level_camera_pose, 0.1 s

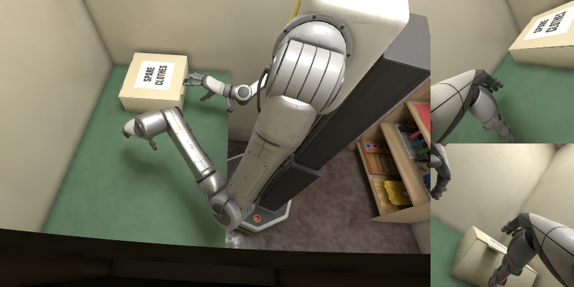R -74 741 708, -76 61 22, -58 -79 17, 104, tips 9 -10 133, 25 110 136, 7 113 135, -11 113 132. L -261 731 438, 0 100 0, 84 1 -54, 104, tips 9 10 133, 25 -112 135, 6 -112 135, -11 -113 131. Base. Camera 1654, 3 87 50, 100 -3 0
R481685427424561522442421517104t500500500i500500500m500500500r500500500 L435683360500600500584501446104t500500500i500500500m500500500r500500500 B500500500

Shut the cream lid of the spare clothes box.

R484684426424562521440422517104i500502499 L435682359500600500584500446104i500501501
